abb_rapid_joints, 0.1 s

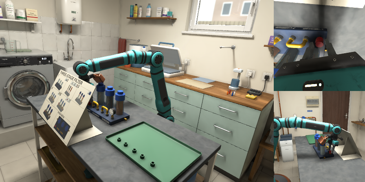R joints -24 14 87 0 91 150, 694 279 924, -19 -8 -98, 79 -60 -11, 38. Base. Camera 528 1410 1378, -13 -94 -31, -99 11 7
MoveAbsJ [-23.6,14.0,86.9,0.4,90.9,149.9], vmax, fine, tool0;
g_MoveTo 38.3;
Set_base [0.0,0.0,0.0];

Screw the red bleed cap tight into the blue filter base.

MoveAbsJ [-23.5,14.0,87.0,0.7,90.8,117.0], vmax, fine, tool0;
